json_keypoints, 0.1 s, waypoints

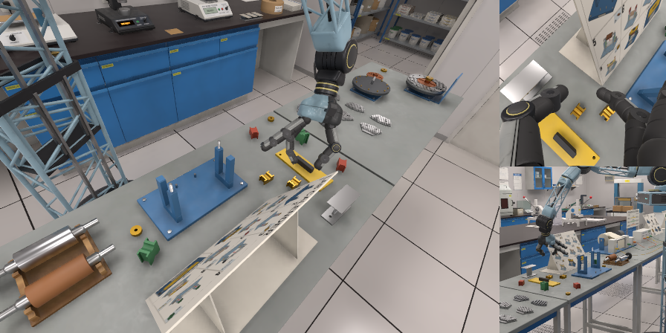R 799 -43 170, -3 -56 -83, -100 -5 7, 46, tips 0 -36 176, 30 123 158, 0 33 178, -30 123 158. Camera 700 -562 626, -8 70 -71, 97 20 9
{"arm": {"points": [803.1, 23.9, 269.5, 832.1, -41.3, 167.6, 766.6, -44.5, 172.1], "thumb": [0.0, -35.9, 175.6], "index": [30.3, 123.3, 158.3], "middle": [0.0, 33.1, 177.9], "ring": [-30.3, 123.3, 158.3]}}

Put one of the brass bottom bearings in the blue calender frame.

{"arm": {"points": [835.6, 48.3, 247.5, 835.4, -14.3, 140.0, 778.2, 17.8, 141.4], "thumb": [0.0, -35.9, 175.7], "index": [30.3, 125.5, 156.9], "middle": [0.0, 33.4, 178.0], "ring": [-30.3, 125.5, 156.9]}}
